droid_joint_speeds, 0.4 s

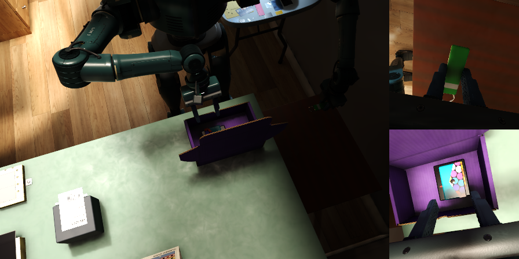R joints 112 28 -101 118 -97 76 -88, 431 -47 433, 40 7 -92, 1 -100 -7, 54. L joints 67 73 -97 88 -97 61 -74, 406 463 164, 1 1 -100, 100 -2 1, 25. Torso joints 440. Base. Camera 817 -150 1259, -39 6 -92, 27 96 -6

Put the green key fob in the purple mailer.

[-0.09, 0.67, 0.14, -0.37, 0.70, 0.10, -1.01, 0.51, 0.46, -0.01, 0.00, 0.49, -0.01, 0.47, -0.07, 0.86, -0.005, 0.000, 0.000, 0.000]
